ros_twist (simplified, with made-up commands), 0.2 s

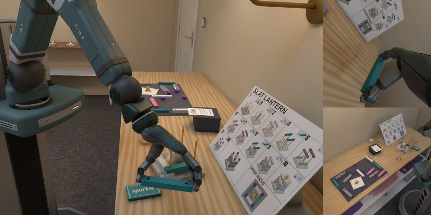R 635 -134 152, 14 -40 -90, 96 28 2, 96, tips 15 -20 118, 21 113 120, 4 111 122. Base. Camera 793 -585 545, -35 85 -39, 92 40 5

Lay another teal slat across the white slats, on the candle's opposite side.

twist: {linear: {x: -0.038, y: 0.279, z: 0.031}, angular: {x: 0.01, y: 0.03, z: 0.48}}
gripper: {position: 0.096}
thumb: {thumb_x: 0.000, thumb_y: 0.000, thumb_z: 0.000}
index: {index_x: 0.000, index_y: 0.000, index_z: 0.000}
middle: {middle_x: 0.000, middle_y: 0.000, middle_z: 0.000}
cmd_vel: {linear: {x: 0.000, y: 0.000}, angular: {z: 0.00}}
